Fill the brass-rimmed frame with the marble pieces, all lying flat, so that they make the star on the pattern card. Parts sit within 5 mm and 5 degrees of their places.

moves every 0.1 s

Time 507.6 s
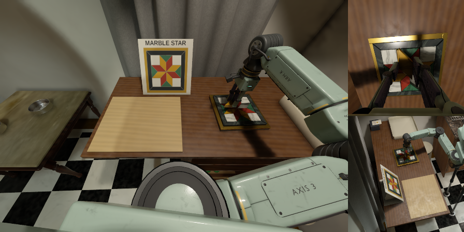C552 R575601352499600500503500600034e587557264

R549501517500496499500
R547503516500496499500
R538508514501496499500
R528512511501497499500
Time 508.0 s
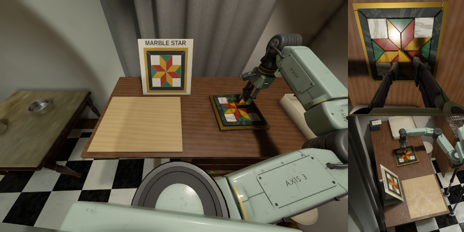C552 R593604358499600500497500600034e586559269

R514513506
R505512503500499499500
R500508501
R499504501
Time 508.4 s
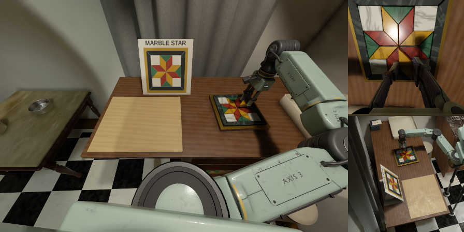C552 R596608359500600500496500600034e586561271

R499502500
hold
hold
hold
R500502500
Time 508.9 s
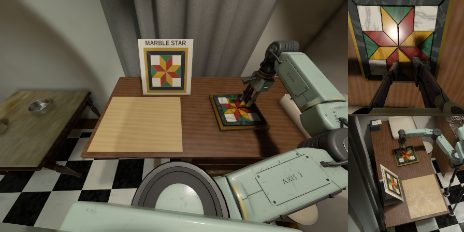C552 R595608359500600500496500600034e586562270

R500504500
R500506500
R500506500
R500506499
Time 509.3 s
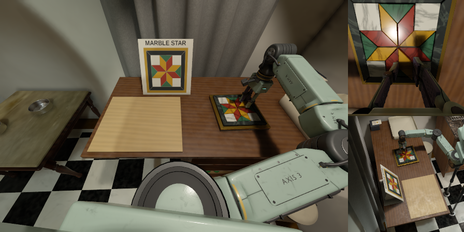C552 R595611359500600500496500600034e586563270

R500506499
R500505500
R500503500
R500501500
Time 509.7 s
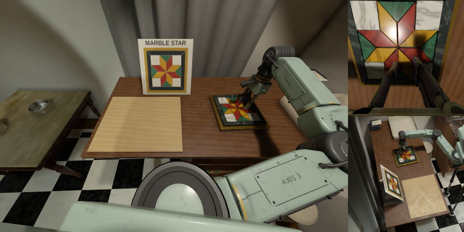C552 R595613359500600500496500600034e587564270

hold
hold
R500500500500500500514
R500500500500500500506
hold
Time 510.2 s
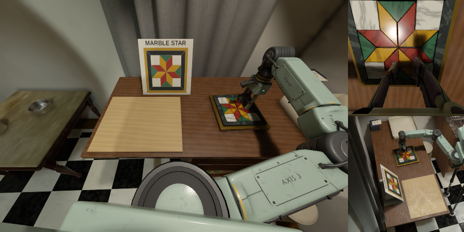C552 R595613359500600500496500600040e587564270

hold
R500494500500500500540
R500482500500500500540
R499467500500500500540
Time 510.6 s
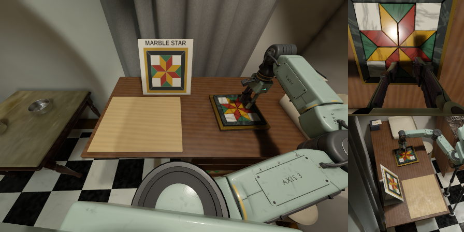C552 R595609359500600500496500600045e586562270

R498456499500500500540
R494449498500500500540e492468502
R489450496500500500540e490463499
R481459494500500500540e492470496
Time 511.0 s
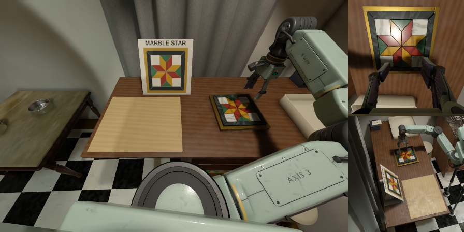C552 R593589358500600500496500600079e583550271

R474476491500500500540
R475491491500500501532
R481498493
R487500496
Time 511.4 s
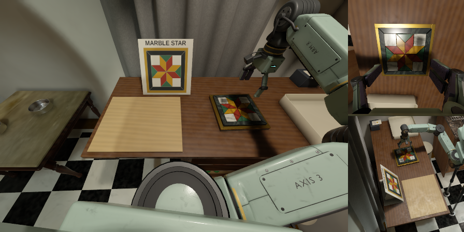C552 R583583354500600501496499600114e583545267

R493501497
R497500499
R499500500
hold
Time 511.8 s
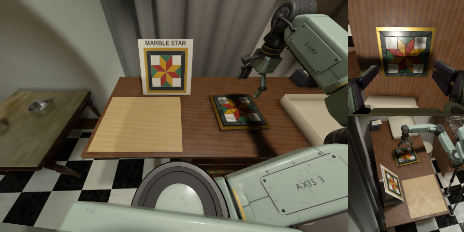C552 R581583354500600500496500600119e583545266

hold
hold
hold
hold
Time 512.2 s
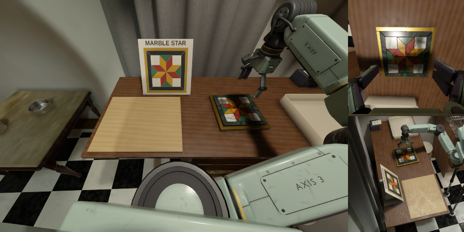C552 R581583354499600500496500600119e583545266

hold
hold
hold
hold
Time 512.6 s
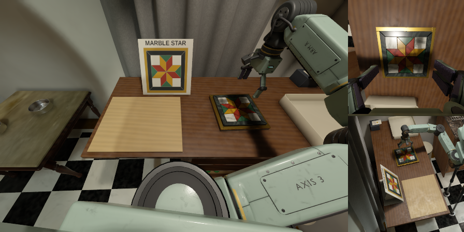C552 R581583354499600500496500600119e583545266

done
